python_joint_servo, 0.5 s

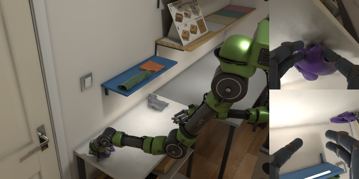R joints -36 -27 120 -56 -63 -37, 448 -81 161, 77 37 -53, -37 92 11, 40, tips 0 -29 146, 12 28 146, -12 28 146. L joints 18 19 65 6 -41 -150, 660 336 34, 23 -36 -90, 76 64 -6, 34, tips 0 25 145, 12 -26 146, -12 -25 146. Torso joints 715. Camera -189 1071 1093, 55 -67 -50, -76 -64 1
right.servo_j([-0.628, -0.466, 2.092, -0.976, -1.096, -0.647])
right.gripper.move(0.040)
right.move_thumb(0.000, -0.029, 0.146)
right.move_index(0.012, 0.028, 0.146)
right.move_middle(-0.012, 0.028, 0.146)
left.servo_j([0.308, 0.337, 1.126, 0.111, -0.718, -2.627])
left.gripper.move(0.034)
left.move_thumb(0.000, 0.025, 0.145)
left.move_index(0.012, -0.026, 0.146)
left.move_middle(-0.012, -0.025, 0.146)
torso.move(0.715)

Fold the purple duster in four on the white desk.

right.servo_j([-0.628, -0.466, 2.092, -0.977, -1.096, -0.646])
right.move_thumb(0.000, -0.029, 0.145)
right.move_index(0.012, 0.027, 0.146)
left.gripper.move(0.019)
left.move_thumb(0.000, 0.018, 0.146)
left.move_index(0.012, -0.018, 0.146)
left.move_middle(-0.012, -0.018, 0.147)
